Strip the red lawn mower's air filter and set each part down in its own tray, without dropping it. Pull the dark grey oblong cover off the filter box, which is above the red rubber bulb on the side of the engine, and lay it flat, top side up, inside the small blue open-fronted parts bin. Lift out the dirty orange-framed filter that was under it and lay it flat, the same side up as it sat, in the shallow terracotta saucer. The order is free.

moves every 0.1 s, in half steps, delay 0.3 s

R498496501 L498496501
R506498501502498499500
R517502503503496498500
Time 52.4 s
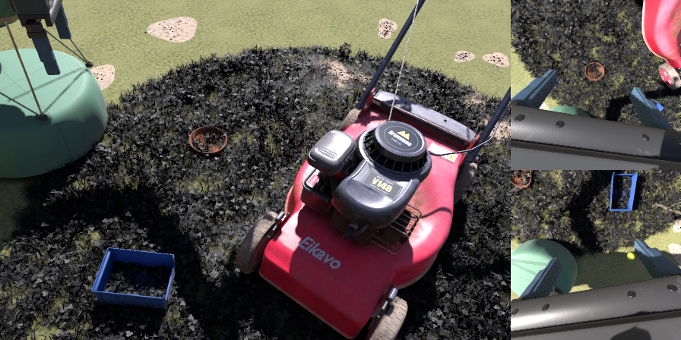C549 R418603404500600500517500401110e321483356 L527605533500600500517500401110e441564625

R538512506509492496500
R561518507514488493500
R583526509519484489500
R600530512522480485500
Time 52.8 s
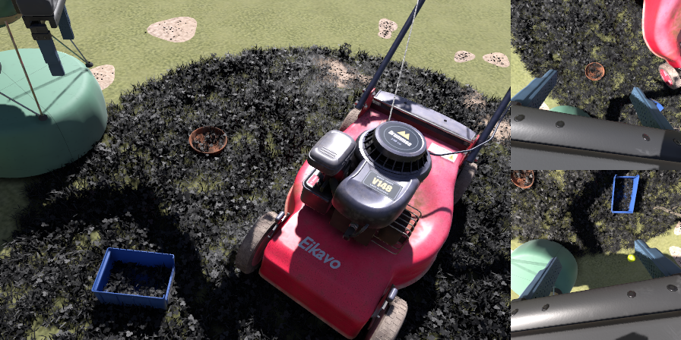C549 R422604405501600503520503402110e323487353 L527605533500600500517500401110e441563625

R608534514523478484500e583612441
R611536514520478484500
R608534514518478483500
R609534515517478482500
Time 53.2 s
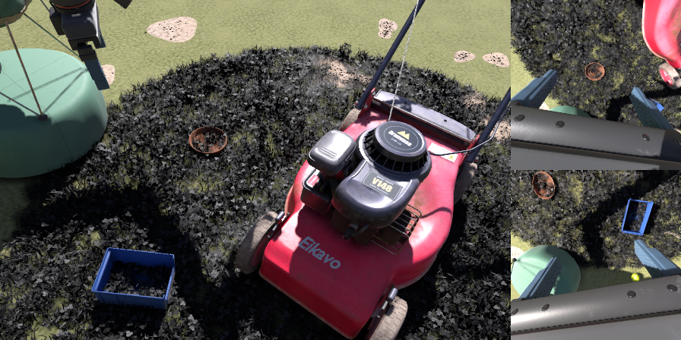C549 R439610406507598516532513406110e332500344 L527605533500600500517500401110e441563625

R607534512513480484500
R607534512509480484500
R602532511505482487500
R590528509502486489500
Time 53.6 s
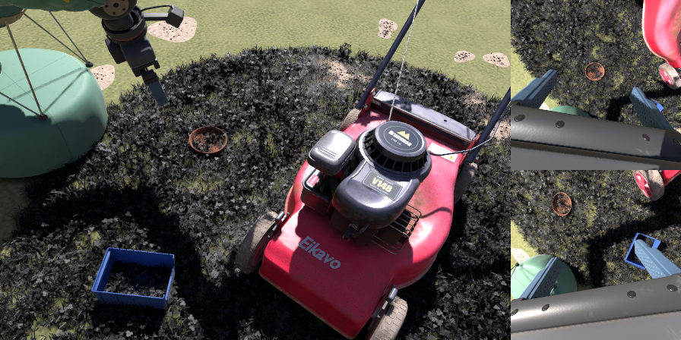C549 R464619409515594532549521416110e350530332 L527605533500600500517500401110e441563625

R578522505499488491500
R575520507497488492500e568684515
R573520508494490494500
R576520509492490496500
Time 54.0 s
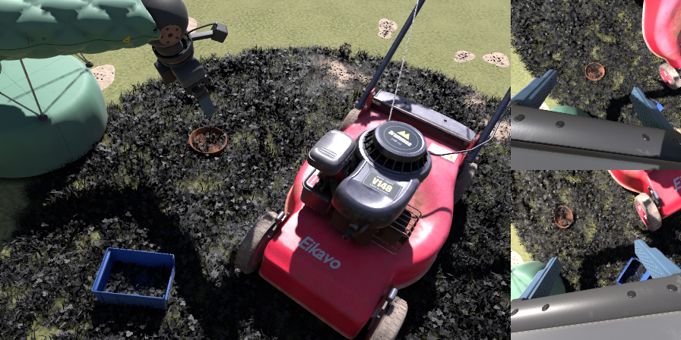C549 R484626410518592536560519422110e364562330 L527605533500600500517500401110e441563625

R585524508489490498500
R595526508484488501500 L498498501
R602528508481488503500
R607530508477490506500
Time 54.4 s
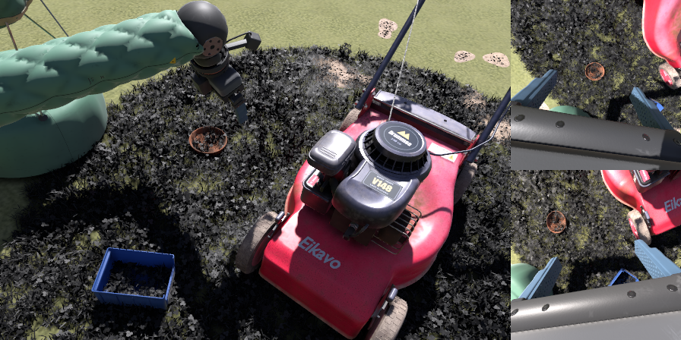C549 R498630411518592534566515426110e374586334 L527605533500600500517500401110e441563625

R605528506476490507500
R607528508476490507500
R607530508477490508500
R605534506477490508500
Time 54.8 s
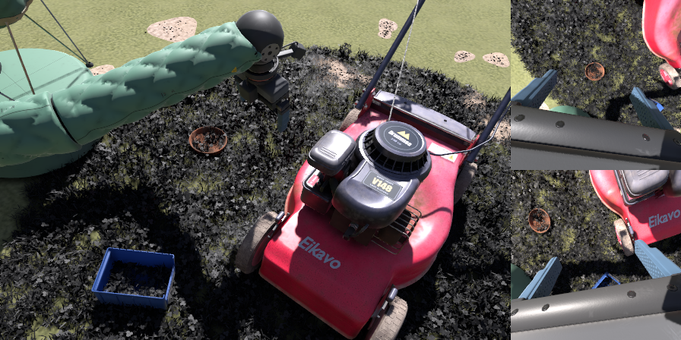C549 R519637412511597523571508430110e396607349 L527605533500600500517500401110e441564625

R604538504478490507500
R602542504482488505500
R589540503485488503500
R572536502489488502500e564490577
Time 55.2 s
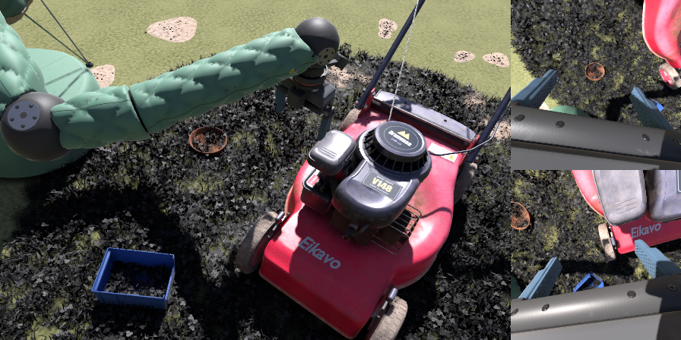C549 R541645413503600509576503435110e419613367 L527605533500600500517500401110e441563625

R550526500493492500500
R530516499496494498500
R513508498
hold
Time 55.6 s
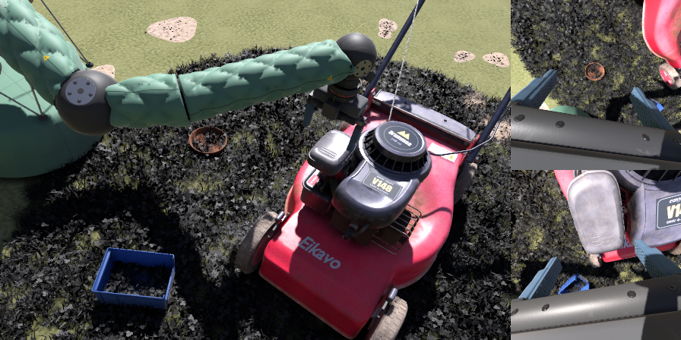C549 R558654414499600501581501442110e435612384 L527605533500600500517500401110e441563625

R500494500
hold
hold
hold
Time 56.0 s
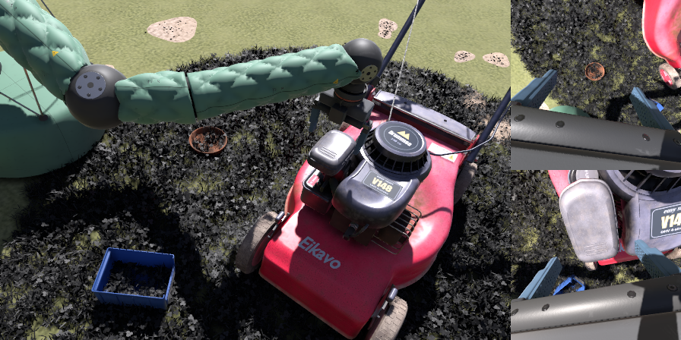C549 R561656414500600500582500443110e438611387 L527605533500600500517500401110e441563625

hold
R497492499
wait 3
R504500509
R511508519500502500500
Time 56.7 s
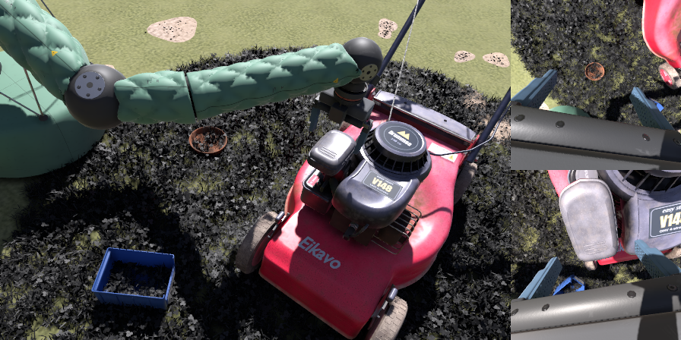C549 R561655414500600500582500443110e438611387 L527605533500600500517500401110e441563625

R516524528
R517540529500502500500
R511548519
R502544511
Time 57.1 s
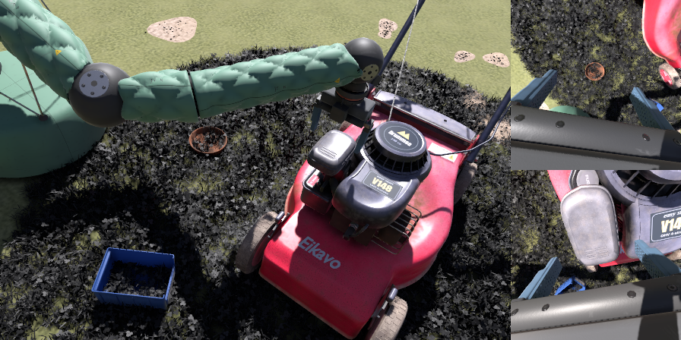C549 R563657416500600500582500443110e439611389 L527605533500600500517500401110e441563625

R498530501
R498518501
hold
R498500501
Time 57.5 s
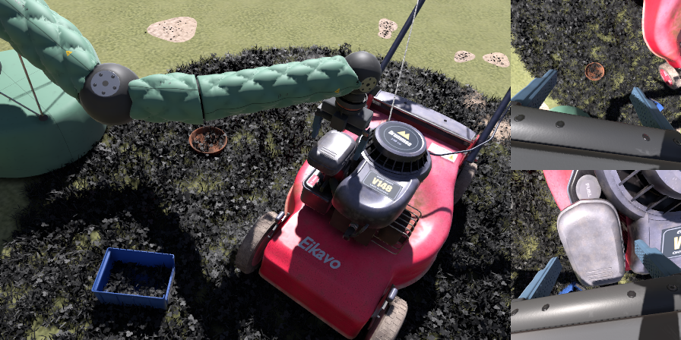C549 R565667419500600500581500442110e441614394 L527605533500600500517500401110e441563625

hold
hold
hold
R498494501500500500467
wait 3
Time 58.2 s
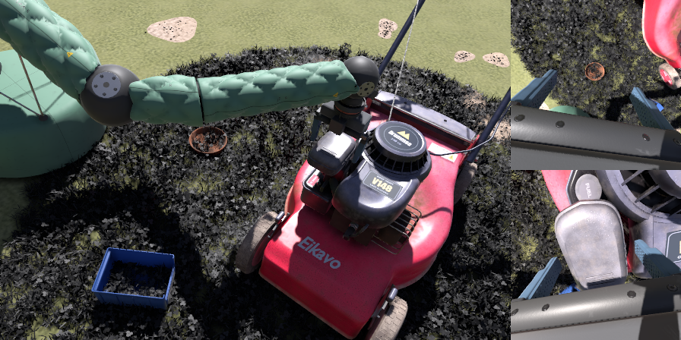C549 R565669420500600500582500442110e441616395 L527605533500600500517500401110e441563625

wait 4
R500486500
R500472500
R500450500
R499428498
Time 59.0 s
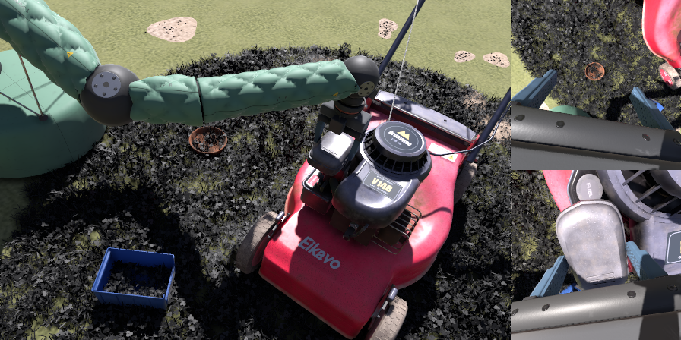C549 R565669420499600500582501442087e441616395 L527605533500600500517500401110e441563625

R493434497500502500500
R486438493500506500500 L498498501
R467446484500512500500
R444458475500518500500e467500452
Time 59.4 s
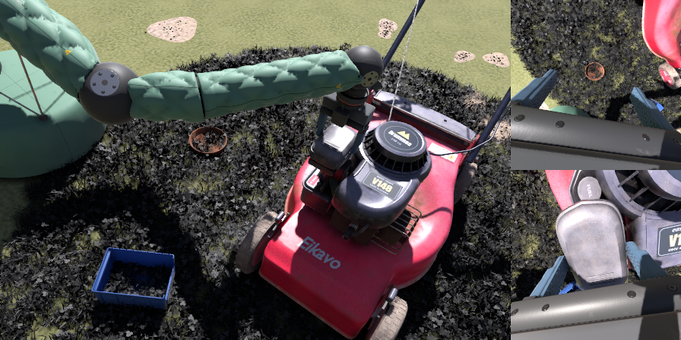C549 R565661420500600500582500442087e441613393 L527605533500600500517500401110e441563625

R422480463500526500500
R406494455500532500500
R399514450501536502500
R398524453501536502500
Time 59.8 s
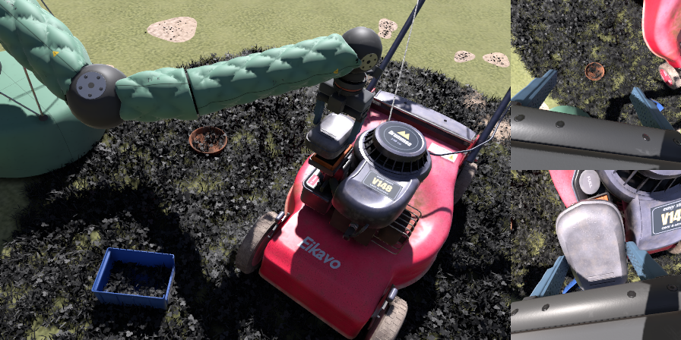C549 R557650416500600500576500434087e433611382 L527605533500600500517500401110e441563625

R399534455501536502500
R403540457501536502500
R404548459500534500500
R405552460500532500500e419498441
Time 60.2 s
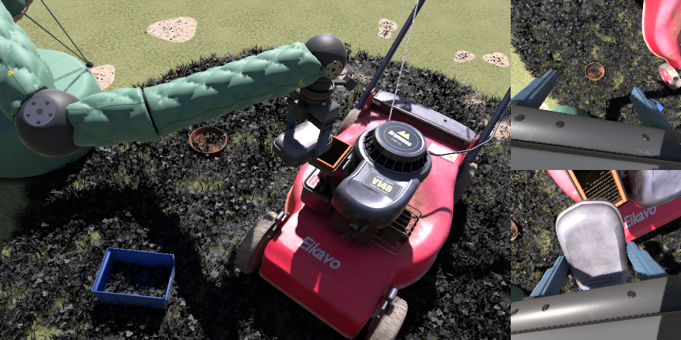C549 R539653408500600500560500420087e420614369 L527605533500600500517500401110e441563625

R408554463500528500500
R409556462501528502500
R410560464501526502500
R413562465500524500500
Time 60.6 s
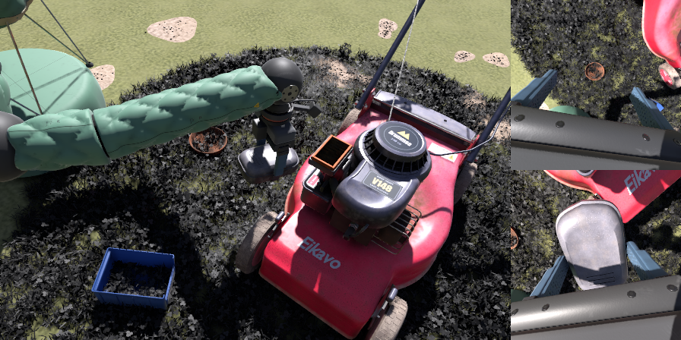C549 R518664398501600500536499407087e397614352 L527605533500600500517500401110e441563625

R414562469500520500500
R413564467500518500500
R413564467500516500500
R413566467501516502500
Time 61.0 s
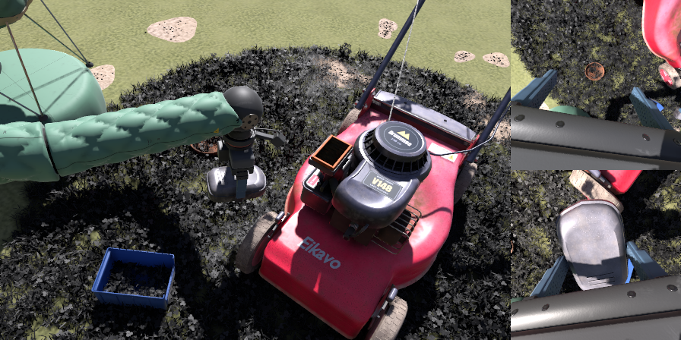C549 R502676392500600500521500402087e385610344 L527605533500600500517500401110e441563625

R414564469501514502500
R415564468500512500500
R414564466500512500500
R415562468500510500500
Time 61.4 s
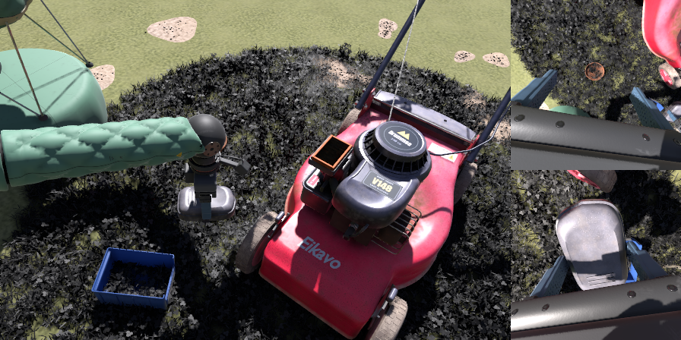C549 R484690386500600500509500400087e373600336 L527605533500600500517500401110e441564625

R414562469500510500500
R414562469500508500500
R413562467500506500500
R414560469500506500500
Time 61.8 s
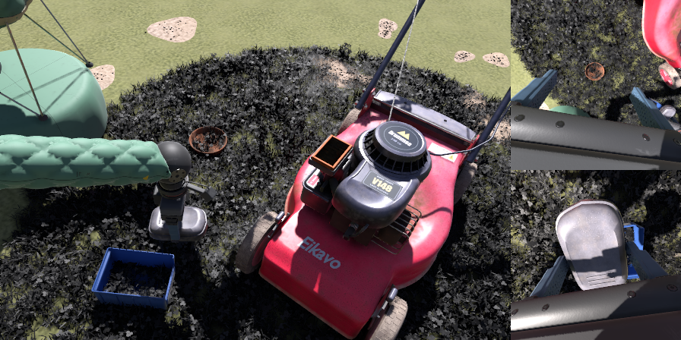C549 R467704379500600500501500400087e366589332 L527605533500600500517500401110e441564625

R414560466500506500500
R418556468500504500500
R425550471500504500500
R438540477
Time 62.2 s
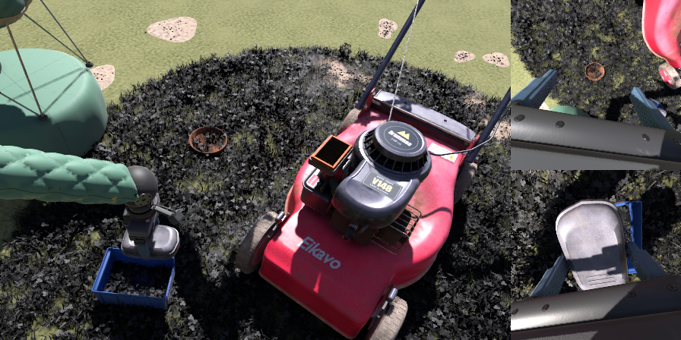C549 R447719372500600500495500400087e363578330 L527605533500600500517500401110e441564625

R458526485
R474514491
R488504496
hold
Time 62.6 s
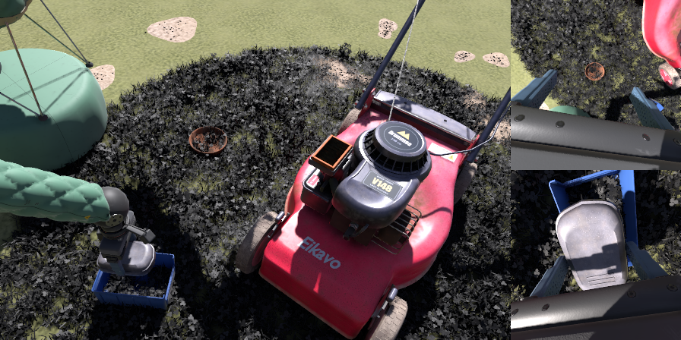C549 R433729367500600500493500400087e362576330 L527605533500600500517500401110e441564625

hold
hold
hold
hold
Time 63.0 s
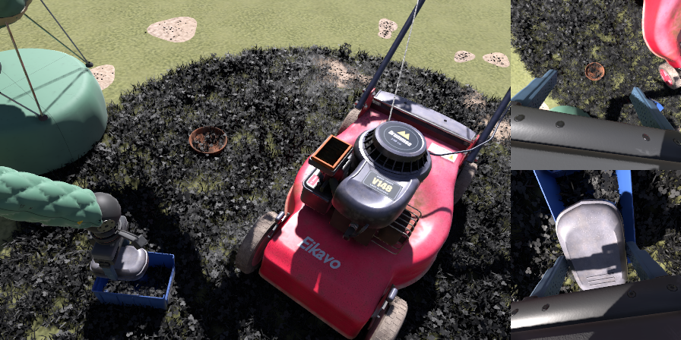C549 R431731366500600500493500400087e362576330 L527605533500600500517500401110e441564625

R501496502
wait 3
R509500499
R521506495
R533520492
R538536489500498500500
